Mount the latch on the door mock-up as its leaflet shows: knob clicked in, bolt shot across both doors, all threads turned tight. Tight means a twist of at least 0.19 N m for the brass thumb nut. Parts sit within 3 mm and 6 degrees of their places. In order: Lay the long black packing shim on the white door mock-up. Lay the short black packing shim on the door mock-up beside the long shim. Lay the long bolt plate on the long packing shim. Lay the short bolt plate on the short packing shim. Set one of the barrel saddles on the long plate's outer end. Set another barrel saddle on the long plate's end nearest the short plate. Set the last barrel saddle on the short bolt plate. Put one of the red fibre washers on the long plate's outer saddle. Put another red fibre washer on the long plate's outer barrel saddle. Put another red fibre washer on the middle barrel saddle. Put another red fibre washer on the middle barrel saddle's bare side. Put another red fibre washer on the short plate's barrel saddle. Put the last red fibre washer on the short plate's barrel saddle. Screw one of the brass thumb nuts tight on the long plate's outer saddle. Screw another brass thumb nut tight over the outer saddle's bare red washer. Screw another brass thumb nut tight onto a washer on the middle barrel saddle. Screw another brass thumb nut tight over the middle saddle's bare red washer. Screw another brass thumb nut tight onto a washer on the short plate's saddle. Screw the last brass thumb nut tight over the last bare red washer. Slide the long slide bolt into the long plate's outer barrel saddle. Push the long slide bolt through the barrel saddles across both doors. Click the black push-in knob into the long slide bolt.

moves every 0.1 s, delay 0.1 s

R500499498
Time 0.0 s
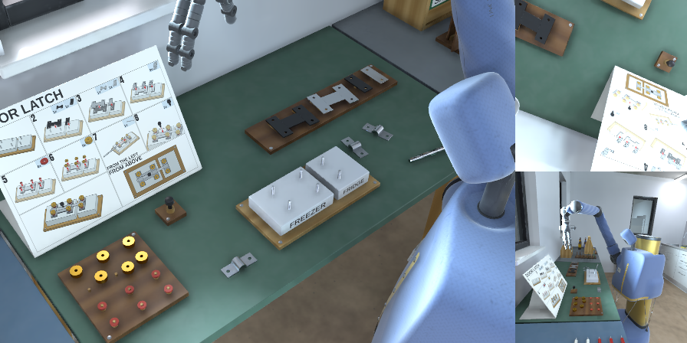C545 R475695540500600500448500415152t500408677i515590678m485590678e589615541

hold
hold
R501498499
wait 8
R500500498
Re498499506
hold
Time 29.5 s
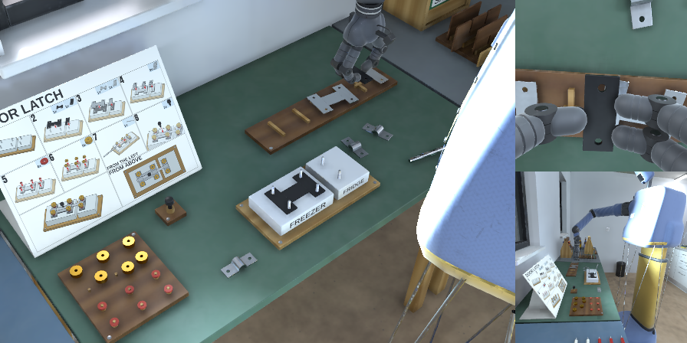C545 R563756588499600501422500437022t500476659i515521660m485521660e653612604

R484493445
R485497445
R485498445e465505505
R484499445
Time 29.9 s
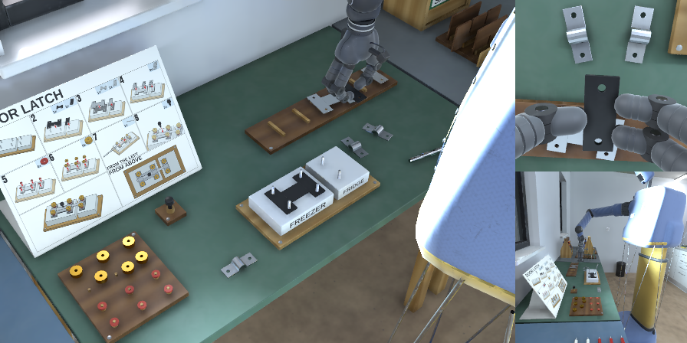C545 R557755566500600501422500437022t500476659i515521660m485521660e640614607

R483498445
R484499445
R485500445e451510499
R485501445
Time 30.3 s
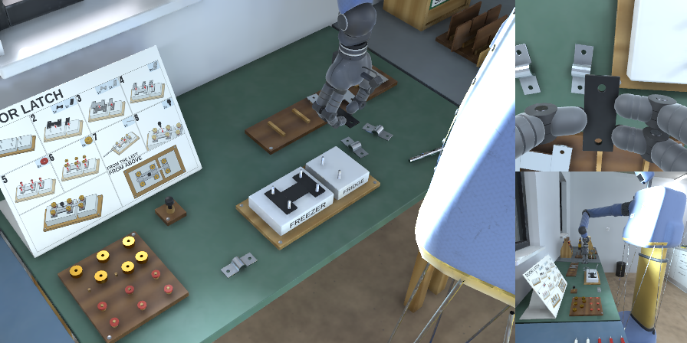C545 R550755543500600501422500437022t500476659i515521660m485521660e620619607

R485502447
R487503451
R489505460499501500500e459512491
R492507468
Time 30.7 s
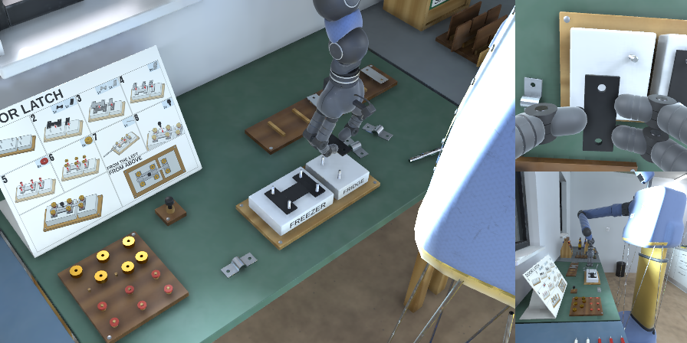C545 R544757523500600501422500438022t500476659i515521660m485521660e597625604

R494508480
R498509490
R500505495
R501501498
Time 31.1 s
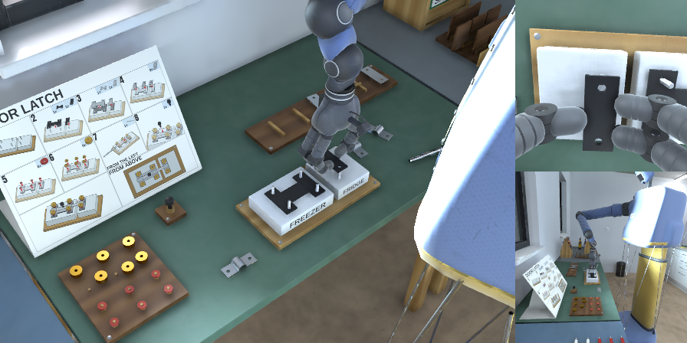C545 R542761518500600500421500438022t500476659i515521660m485521660e591628602

hold
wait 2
R500499498
R501500497500499500500
R501501497
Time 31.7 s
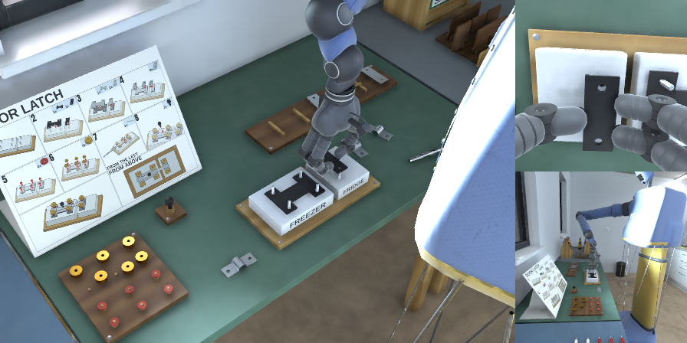C545 R542761518500600500422499438022t500476659i515521660m485521660e591628602

R501502498
R500503499
R500504499
R500504499
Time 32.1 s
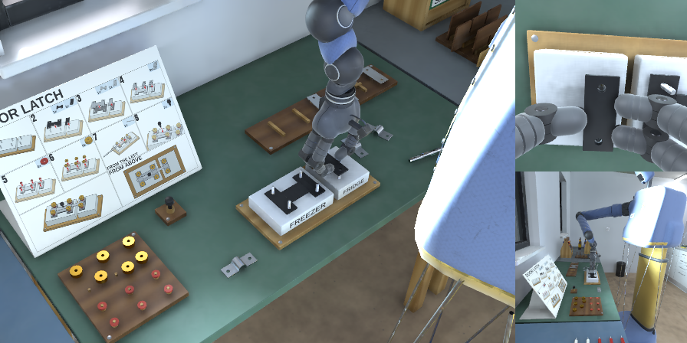C545 R542762517500600500422499437022t500476659i515521661m485521660e591630602

R500505499
R500504499
R501504498
R501504498501500500500
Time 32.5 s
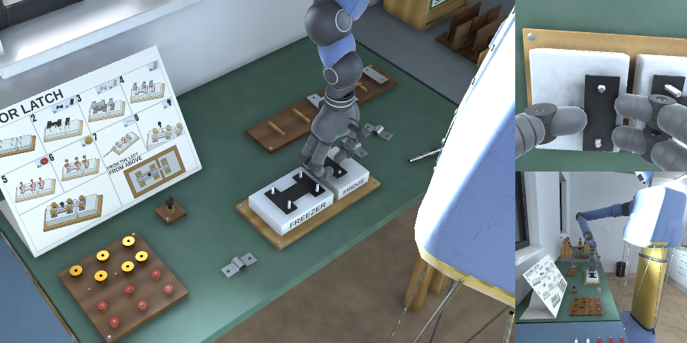C545 R542765518500600500422499437022t500476659i515521661m485521660e591631602

R501504499
R500504499
R500504499
hold
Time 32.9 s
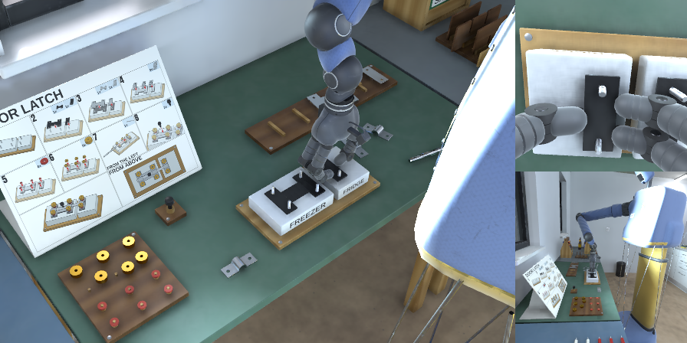C545 R542767518500600500422500437022t500476659i515521661m485521660e591633601

hold
hold
Rt500504499i500497499m500497499
Rt500501500i500499500m500499500
Rt500498500i500502500m500502500
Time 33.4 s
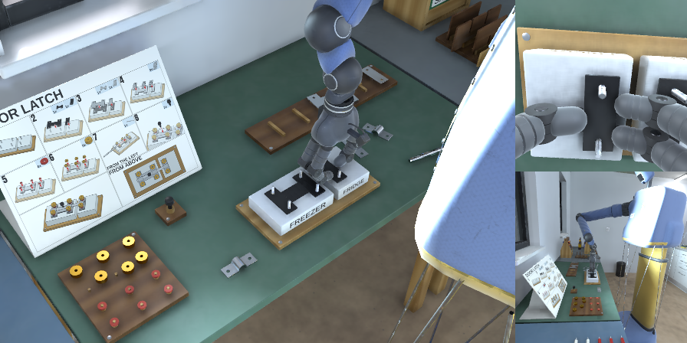C545 R542767518500600500422500437022t500476659i515521661m485521660e591633601

Rt500497500i500503500m500503500
Rt500496500
Rt500499500i500503500m500503500
hold
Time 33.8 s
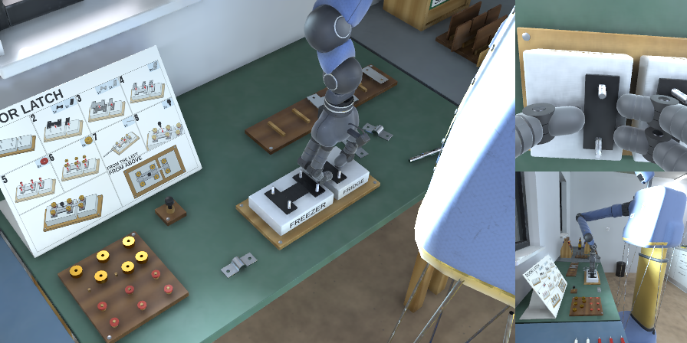C545 R542767518500600500422500437028t500473659i515523661m485523661e591633601

hold
hold
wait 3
R500491498
R500482499t500497500i500503500m500503500
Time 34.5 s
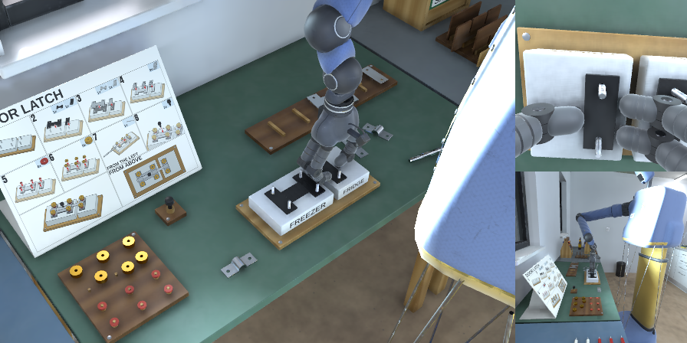C545 R542766518500600500422500437028t500474659i515525661m485525661e591632601

R501472505500499500500t500496500i500504500m500504500e510479506
R502467513500497500500e519473509
R504473530500492500500i500502499e535473510
R506484544500486499500
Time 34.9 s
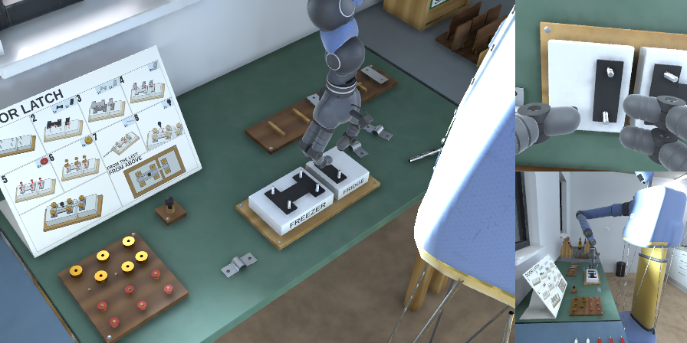C545 R543755524499600500426500433036t500470659i515528661m485528661e598623604

R507493553500480499500
R506497555500474500500
R506499555501471500500e546487504
R505498554501471500500e541486503
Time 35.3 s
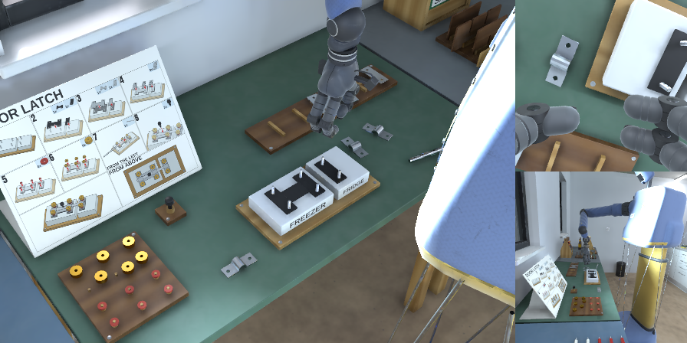C545 R546754547500600500453500412036t500470659i515529660m485529661e619616607

R505498553501471500500e537489501
R506499554501470500500e534490500
R507500553501470500500e530493499
R507502552501471500500e525494499
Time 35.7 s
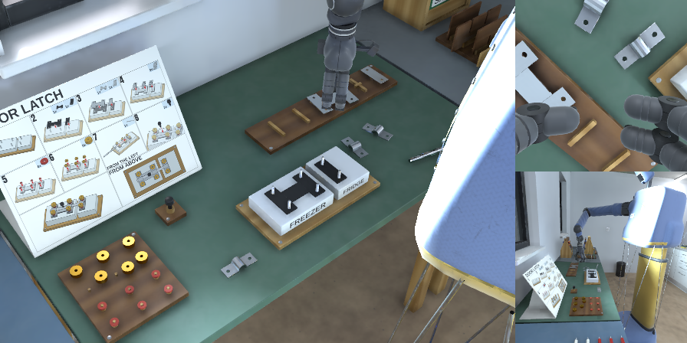C545 R548754571500600500495500400036t500470659i515529660m485529661e633612607

R506511547501471500500e515499499
R504519540501471500500e506502500
R502525526501473501500e498505500
R502525513501476501500e495508500
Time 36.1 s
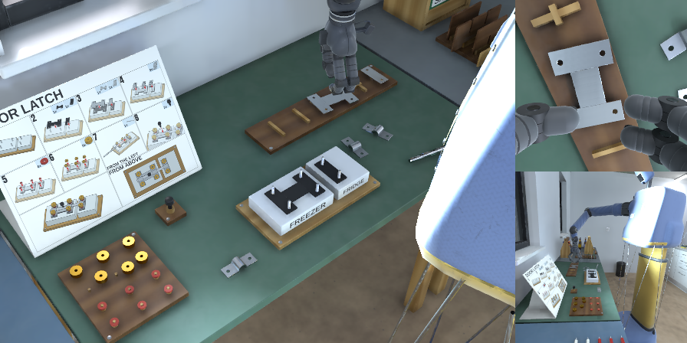C545 R550762588500600499535499406036t500470659i515529660m485529661e636612607

R501520505501483500500e494510500
R501514501501490500500e498513499
R500506498501495501500
R501501498
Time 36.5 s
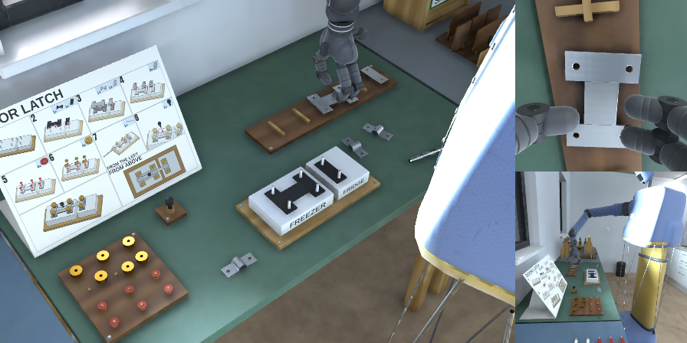C545 R550769589500600500551500414036t500470659i515529660m485529661e634616607

hold
R500498499
hold
R500501499
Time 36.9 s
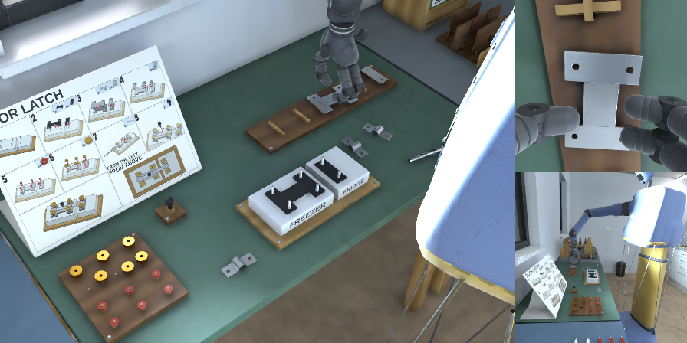C545 R550769589500600500552500414036t500470659i515529660m485529661e635616607

R500504498
R501507498
R501508499
R501508499
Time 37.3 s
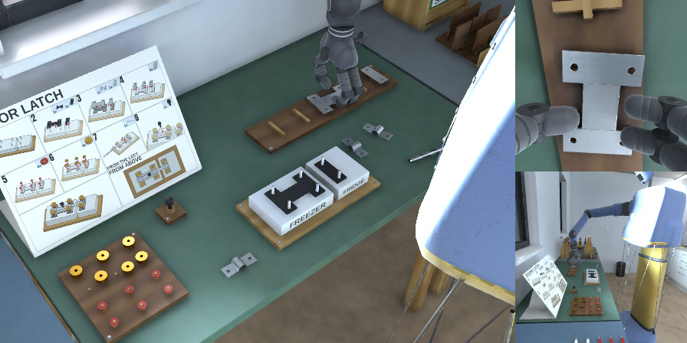C545 R550772589500600500552500414036t500470659i515529660m485529661e633617607

R500506498
R500504498
R500501499
hold
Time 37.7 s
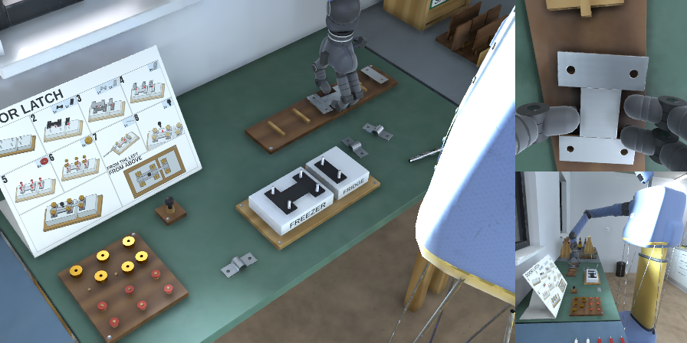C545 R550774589500600500552500414036t500470659i515529660m485529661e632618607

Rt500506500i500496500m500495499
Ri500495500m500494499
Rt500506500
Rt500499500i500495500m500495500
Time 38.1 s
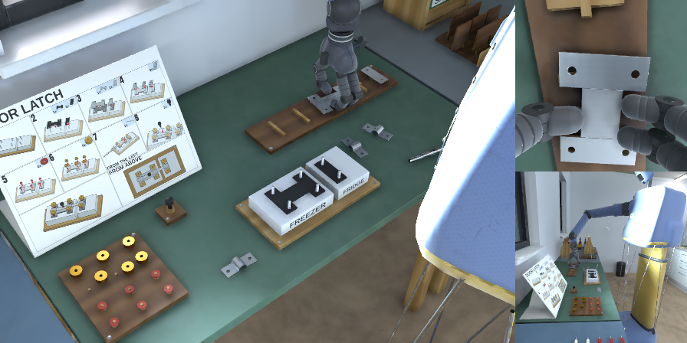C545 R550774589500600500552500414028t500474659i515525660m485525660e632618607

Rt500499499i500499500m500499500
Rt500503497i500497498m500496498
Rt500508495i500496497m500495497
Rt500509496i500494497m500494497
Rt500510496i500492497m500493497
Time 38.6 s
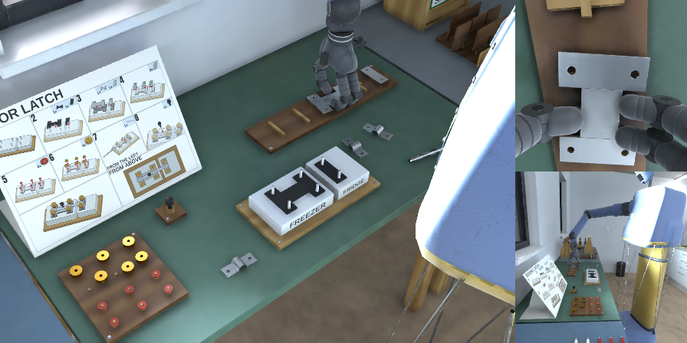C545 R550774589500600500552500414028t500474659i515524660m485524660e632618607

Rm500492497
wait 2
R500491499
R500481497
R498470491
R495463482e504486501
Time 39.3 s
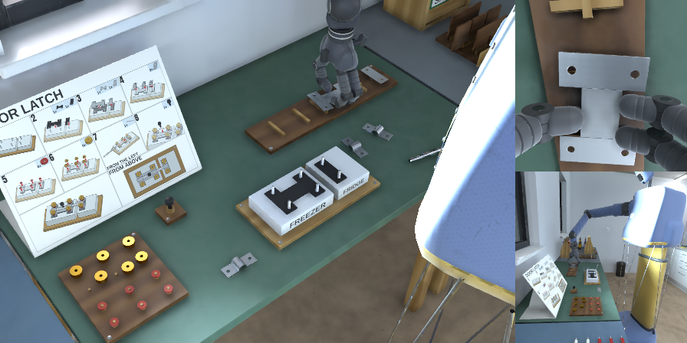C545 R550770589499600500551500414028t500473659i515524660m485524660e635616607

R490465468500499499500e492487502
R486472456500498499500
R483481448500497499500
R483488446
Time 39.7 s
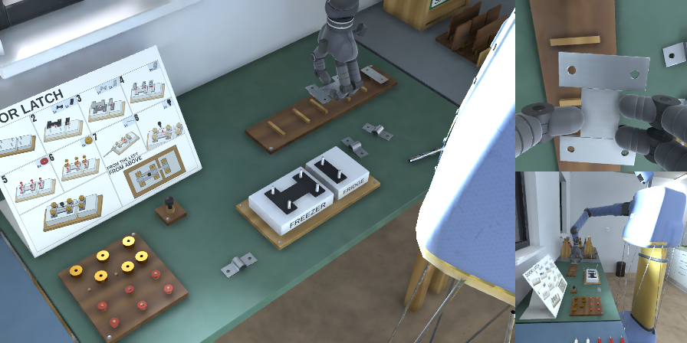C545 R546757575500600501553501415028t500473659i515524660m485524660e629613608

R483494445499498499500e461505500
R483496445499498500500e457504498
R483497445500497500500e455506497
R484498444500497500500e453508495
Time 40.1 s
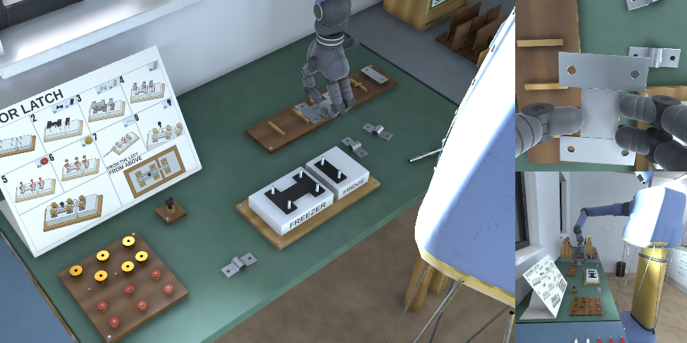C545 R538755552500600501556501417028t500473659i515524660m485524660e610614607

R483499444499498500500e451510492
R483499444499498500500e449511489
R483499446499498500500e449512486
R483500446499497500500e448513483
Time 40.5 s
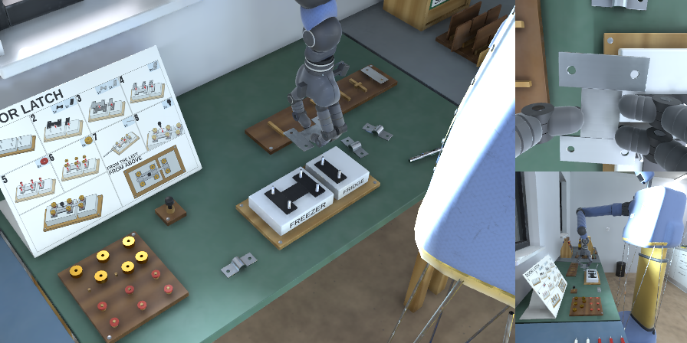C545 R531755529500600500559500419028t500473659i515524660m485524660e587619602

R484501448e449513481
R485503451500498500500
R488505459500498500500
R491507468499498500500
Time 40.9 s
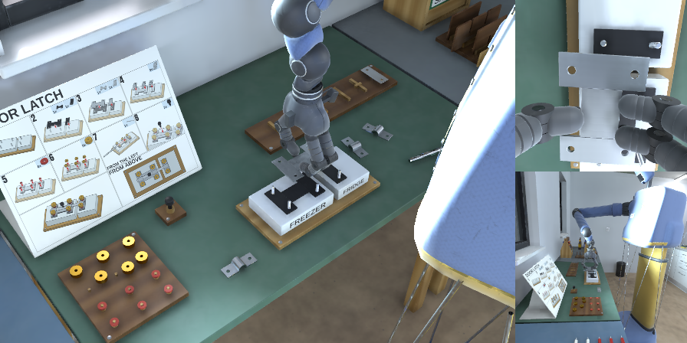C545 R524757509500600500561500421028t500473659i515524660m485524660e565625594

R495508479499498500500
R498508489
R500505496
hold
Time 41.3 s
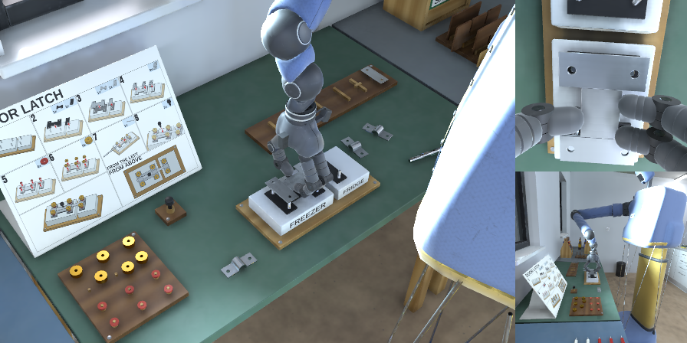C545 R522761501501600500563499422028t500473659i515524660m485524660e560629591

hold
hold
hold
R500499498
R500500498501500501500
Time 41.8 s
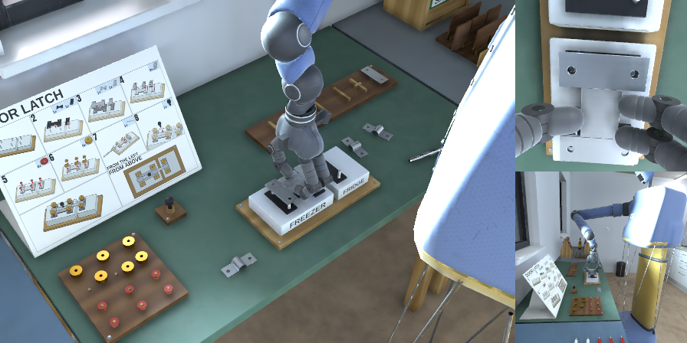C545 R522761501500600499563499422028t500473659i515524660m485524660e560629591

R500501499
R500502499
R500503499
R501504498
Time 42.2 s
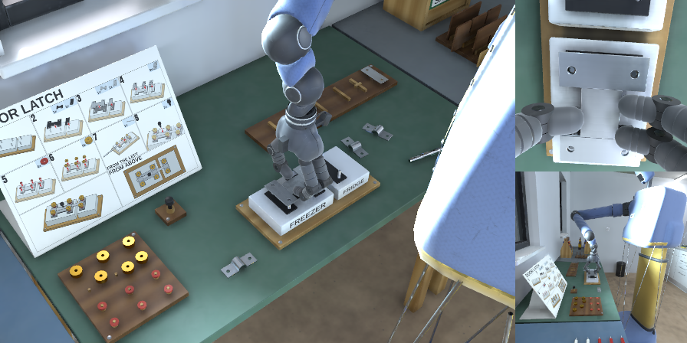C545 R522762501500600500563500422028t500473659i515524660m485524660e560630591

R501504498
R500504498
R500504499
R500504499
